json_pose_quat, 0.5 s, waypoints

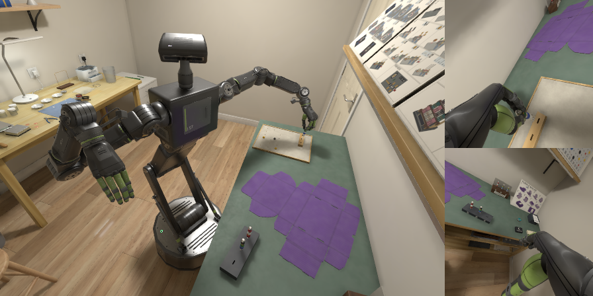R 255 -439 342, 0 0 -100, 100 0 0, 96, tips 15 -12 123, 21 106 124, 4 106 125, -13 107 122, -28 104 102. L 361 674 141, 0 0 -100, -98 20 0, 2, tips 15 -39 123, 24 -54 124, 6 -57 125, -10 -43 56, -22 -42 51. Base. Camera 766 -572 835, -53 60 -60, 72 69 6
{"right": {"position": [0.255, -0.439, 0.342], "rotation": [0.000, -0.707, -0.707, 0.000], "gripper": 0.096, "thumb": [0.015, -0.012, 0.123], "index": [0.021, 0.106, 0.124], "middle": [0.004, 0.106, 0.125], "ring": [-0.013, 0.107, 0.122], "little": [-0.028, 0.104, 0.102]}, "left": {"position": [0.361, 0.674, 0.141], "rotation": [0.000, 0.634, -0.773, 0.001], "gripper": 0.002, "thumb": [0.015, -0.039, 0.123], "index": [0.024, -0.054, 0.124], "middle": [0.006, -0.057, 0.125], "ring": [-0.010, -0.043, 0.056], "little": [-0.022, -0.042, 0.051]}, "base": [0.000, 0.000, 0.000]}

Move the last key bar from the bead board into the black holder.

{"right": {"position": [0.255, -0.439, 0.343], "rotation": [0.001, -0.707, -0.707, 0.000]}, "left": {"position": [0.361, 0.673, 0.140], "gripper": 0.000, "thumb": [0.015, -0.049, 0.119], "index": [0.023, -0.050, 0.123], "middle": [0.005, -0.050, 0.121], "ring": [-0.010, -0.043, 0.055], "little": [-0.021, -0.041, 0.051]}, "base": [0.000, 0.000, -0.011]}
